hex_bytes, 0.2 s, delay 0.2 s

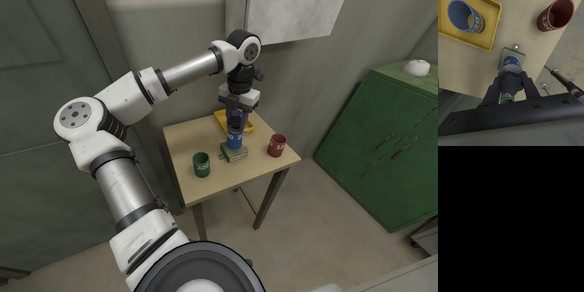R 56 348 440, 0 100 0, 83 0 -56, 42. Camera 499, 0 72 69, 100 0 0

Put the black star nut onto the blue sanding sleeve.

8008008008008008007C2
